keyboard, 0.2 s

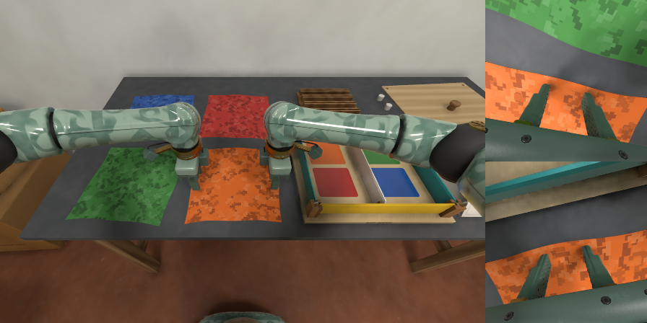R 89 496 330, 1 100 0, 1 0 -100, 46. L -130 496 327, 0 100 0, -2 0 100, 46. Base. Head 0 52. Camera 517, 0 79 62, 100 0 0

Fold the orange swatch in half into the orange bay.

R> f7 L> f7 w1
